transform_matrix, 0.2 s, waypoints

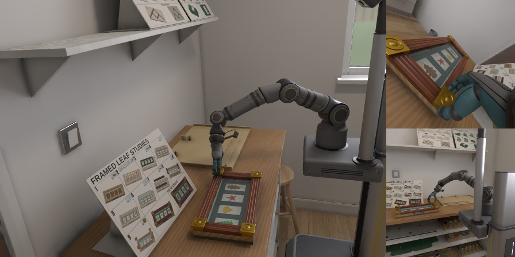R 511 340 58, 0 0 -100, -8 100 0, 39, tips 13 13 104, 17 64 105, 3 65 105. Base. Camera 192 1463 702, 33 -87 -36, -94 -32 -7
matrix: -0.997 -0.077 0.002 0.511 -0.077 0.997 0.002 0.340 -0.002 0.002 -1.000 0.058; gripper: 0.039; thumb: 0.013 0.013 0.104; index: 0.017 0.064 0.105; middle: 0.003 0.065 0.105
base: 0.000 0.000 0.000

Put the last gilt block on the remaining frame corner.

matrix: -0.997 -0.077 0.002 0.511 -0.077 0.997 0.002 0.340 -0.002 0.002 -1.000 0.055; gripper: 0.024; thumb: 0.014 0.034 0.099; index: 0.017 0.050 0.102; middle: 0.003 0.056 0.103
